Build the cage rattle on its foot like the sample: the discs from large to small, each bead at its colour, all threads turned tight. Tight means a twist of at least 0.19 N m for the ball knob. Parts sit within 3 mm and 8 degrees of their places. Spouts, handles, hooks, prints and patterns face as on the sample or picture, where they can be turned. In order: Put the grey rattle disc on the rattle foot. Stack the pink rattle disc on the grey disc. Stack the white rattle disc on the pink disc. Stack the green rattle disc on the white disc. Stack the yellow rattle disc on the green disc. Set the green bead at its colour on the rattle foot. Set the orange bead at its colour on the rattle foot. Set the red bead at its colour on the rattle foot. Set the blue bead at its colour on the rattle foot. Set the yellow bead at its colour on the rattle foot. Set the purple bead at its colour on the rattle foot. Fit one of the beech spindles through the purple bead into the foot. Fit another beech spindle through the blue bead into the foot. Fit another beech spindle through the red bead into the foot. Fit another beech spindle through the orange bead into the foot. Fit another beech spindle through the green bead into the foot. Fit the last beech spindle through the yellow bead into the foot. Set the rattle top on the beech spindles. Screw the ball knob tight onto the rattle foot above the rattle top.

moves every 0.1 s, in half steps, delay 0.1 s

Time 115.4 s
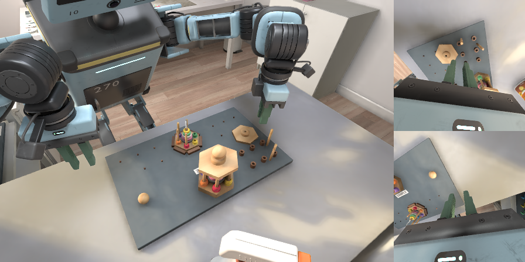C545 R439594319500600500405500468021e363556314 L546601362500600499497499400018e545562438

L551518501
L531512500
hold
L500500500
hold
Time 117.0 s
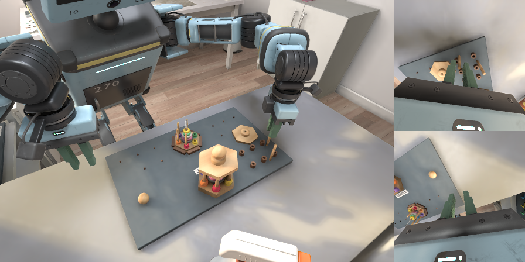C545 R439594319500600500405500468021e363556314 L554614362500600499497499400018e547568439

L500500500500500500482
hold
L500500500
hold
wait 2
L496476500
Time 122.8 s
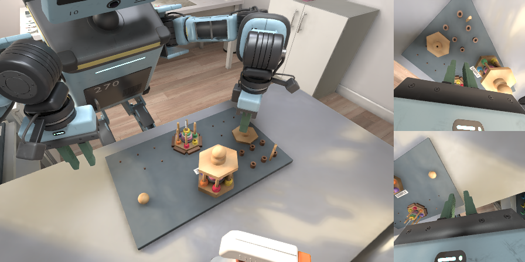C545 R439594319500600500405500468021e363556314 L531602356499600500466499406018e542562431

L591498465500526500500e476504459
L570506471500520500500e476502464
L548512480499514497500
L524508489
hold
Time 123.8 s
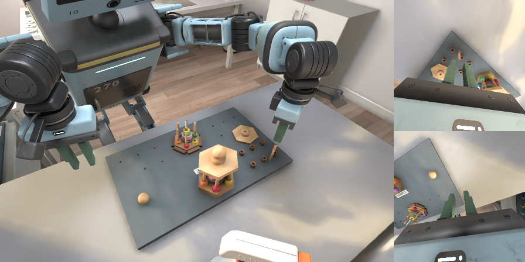C545 R439594319500600500405500468021e363556314 L553604348500600500447500415018e537563422

L500540500
L501538498
L500532500
L500524500
L500512500
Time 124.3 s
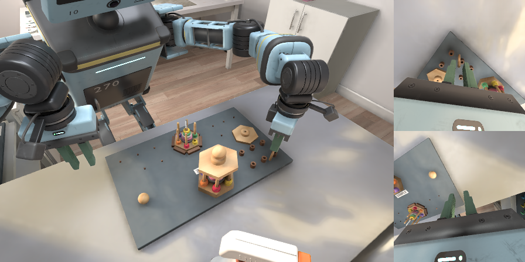C545 R439594319500600500405500468021e363556314 L553613348500600500447500415018e538568423

hold
hold
L500500500500500500483
hold
hold
hold
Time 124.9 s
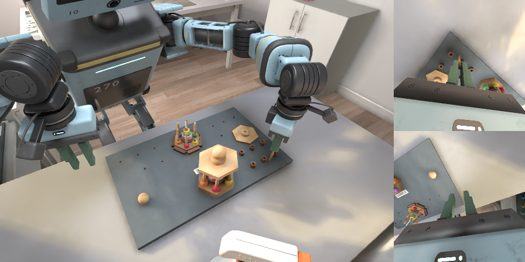C545 R439594319500600500405500468021e363556314 L553614348500600500447500415006e539569423

hold
hold
L497476501
L486454503
L449456513
Re500500500 L416474521e517482529
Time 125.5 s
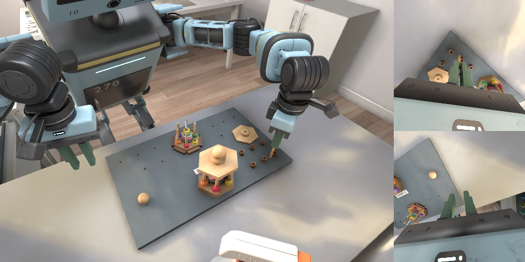C545 R439594319500600500405500468021e363556314 L553611348500600500447500415006e538567423

L418488522e512486522
L434494518e508494514
L442498513e505500510
R500500500 L445498513e503498507
L444498514e501494503
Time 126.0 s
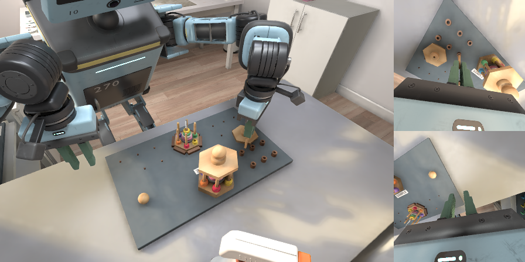C545 R439594319500600500405500468021e363556314 L532605353501600499447500415006e541564429

L444496514
L444496514
L444496514
L444496514
L445496513
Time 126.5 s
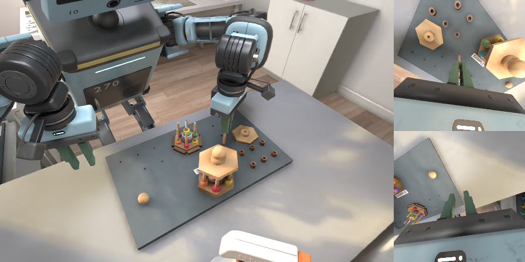C545 R439594319500600500405500468021e363556314 L518605356501600500447500415006e541563429

L445496513
L444498514e493490493
L444502514e493490493
L448506515
L467504508
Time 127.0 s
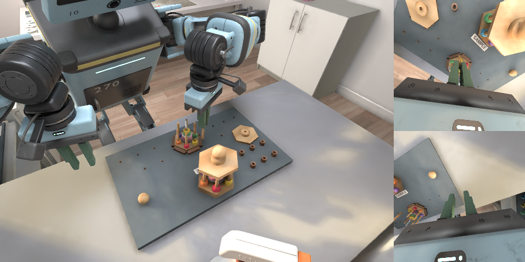C545 R439594319500600500405500468021e363556314 L503604360501600499447500415006e539561427

hold
hold
hold
L500508500
L500516500
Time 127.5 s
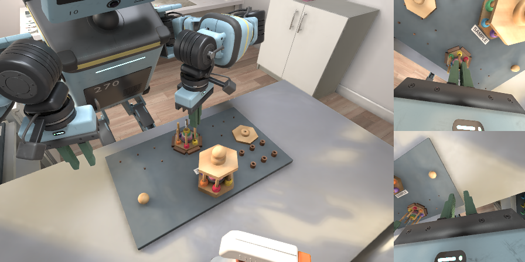C545 R439594319500600500405500468021e363556314 L497605361500600500447500415006e539561426

L502520501
L502518501
L500518500
L498518499
L498518499
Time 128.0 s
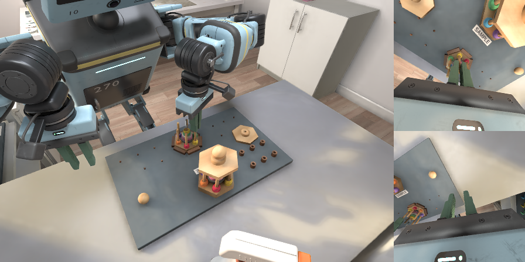C545 R439594319500600500405500468021e363556314 L497609362500600500447500415006e539564426

L500518500
L502520501
L500524500
L500520500
hold
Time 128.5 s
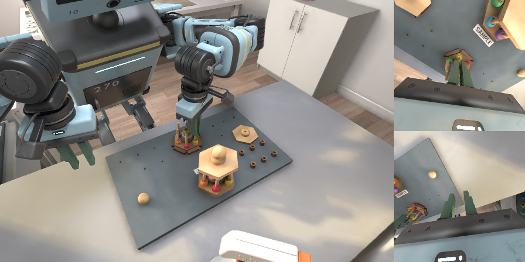C545 R438594319500600500405500468021e363556314 L497613361500600499447499415006e540566426

hold
L502506501
L502500501500502500510
L500500500500502500508
hold
hold
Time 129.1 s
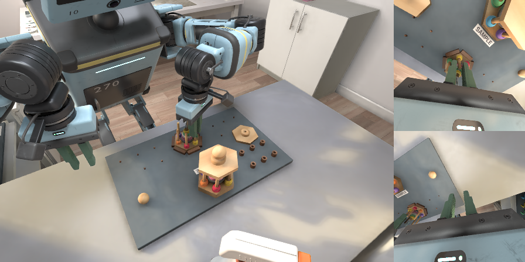C545 R439594319500600500405500468021e363556314 L497614361500600499446499416014e540566426

L502496501
L504474500
L515454502e499472509
L548468514e514480530
L579494524
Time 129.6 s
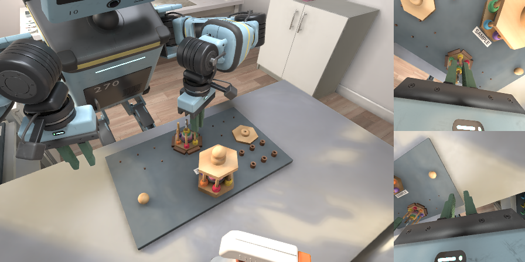C545 R438594319500600500405500468021e363556314 L500607362501600499446499416014e540563427

L581512525
L564516519
L554514515
L553514514500498500529
L554516515
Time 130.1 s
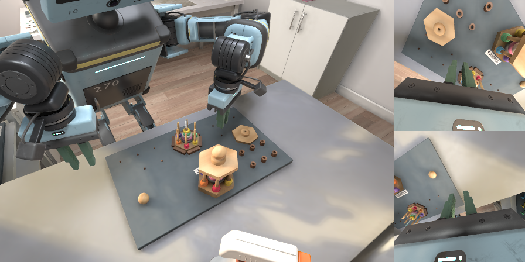C545 R438594319500600500405500468021e363556314 L517610367500600499446499416014e547566439

L554516515
L554514515
L553516514e511506528
L550522515e508508524
L545526514e508510521
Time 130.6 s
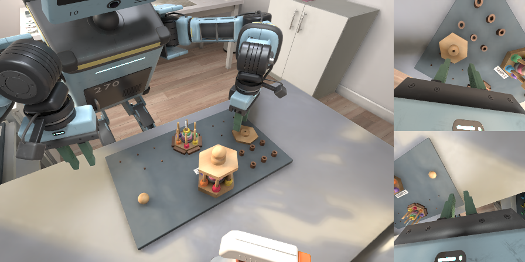C545 R438594319500600500405500468021e363556314 L533615372500600499447499415043e550569447

L528516508
L510508504
hold
hold
L498518499
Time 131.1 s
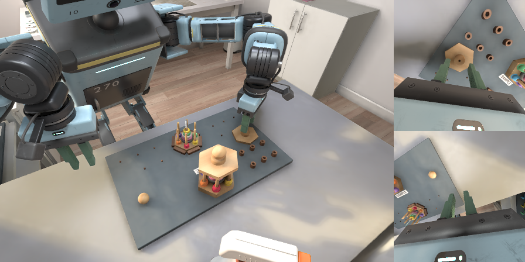C545 R438594319500600500405500468021e363556314 L538618373500600499447499415043e551571450

L498536499
L500538500
L500526500
L500514500
hold
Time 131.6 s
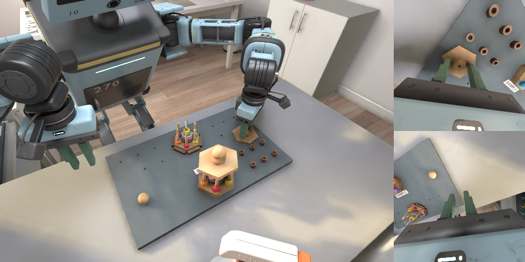C545 R439594319500600500405500468021e363556314 L538625373500600499447499415043e552574450

L500500500
L500500500500500500460
L500500500500500500460
L500500500500500500464
hold
hold
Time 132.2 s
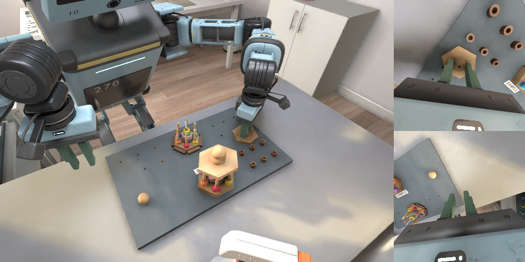C545 R439594319500600500405500468021e363556314 L538626373500600499447499415028e552574450

hold
L494476499500502500500
L485452498
L459438493501506498500
L432436488503510499500e487462468
L418434484500512500500e481460459
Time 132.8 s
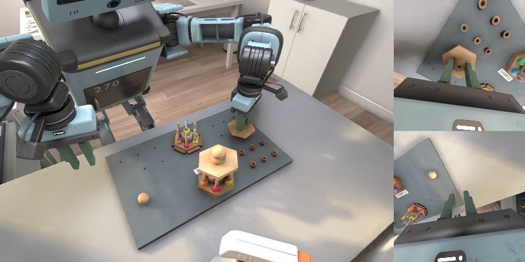C545 R439594319500600500405500468021e363556314 L532615372501600499444500417028e551571448

L412438485500512500500e479464461
L408448485500512500500e475470454
L404458484502512501500e471470451
L399470484502512501500
L400478482499512502500
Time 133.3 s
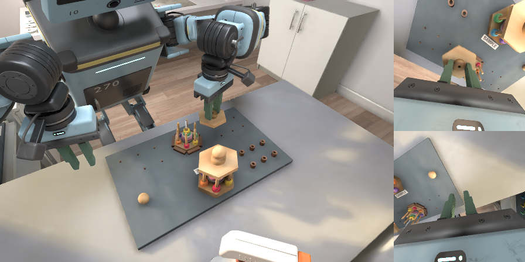C545 R439594319500600500405500468021e363556314 L507601368501600500435500424028e544561436

L419492487499510502500
L441500492500506500500
L470502495500504500500
hold
L500500500
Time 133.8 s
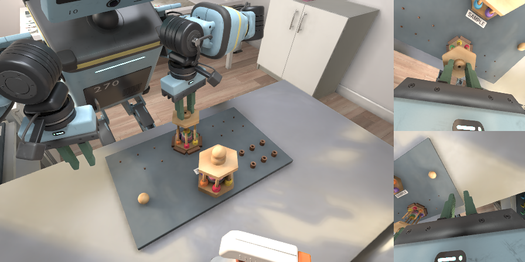C545 R438594319500600500405500468021e363556314 L490599365501600500430500429028e537558425

hold
L500502500
L500508500
L503516499
L503520499500498500500
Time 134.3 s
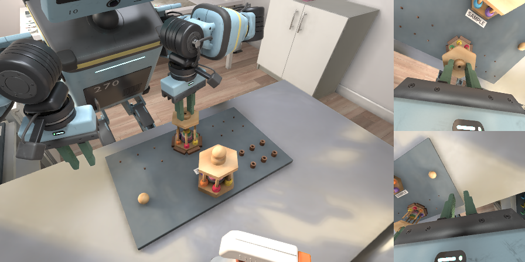C545 R438594319500600500405500468021e363556314 L490600365501600500430500429028e537559425

L500520500
L500522500
L500524500e502504501
L500520500
L500514500
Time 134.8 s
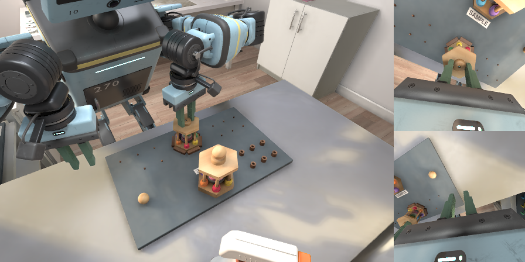C545 R439594319500600500405500468021e363556314 L490607365501600500431500428028e538561425

L500512500
L500510500
hold
hold
R521518497
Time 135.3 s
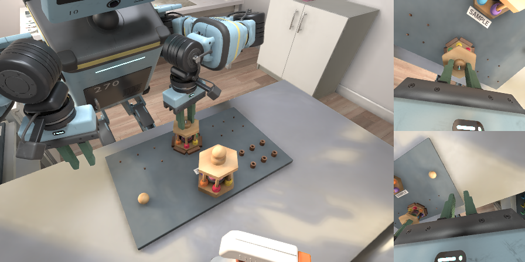C545 R439594319500600500405500468021e363556314 L490609365500600499430500428028e539562425

R544536494500500500518 L500500500502500501510
R564552493 L502500501502500501507
R576562491500502500500 L502496501
R579568491 L507476504
R576568491e570520501 L519458512
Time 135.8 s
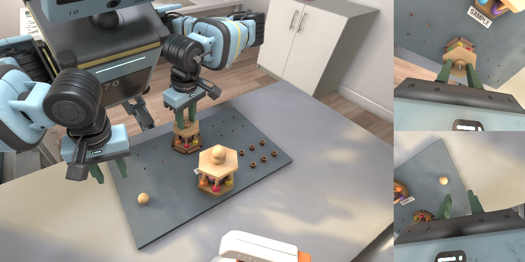C545 R451604317500600501405500469039e375560312 L490608365500600500431500428035e539562425

R560558495 L548462532
R538546496 L577476551
R518526497 L592482560
R506508499 L593484563
L590484563e531502590
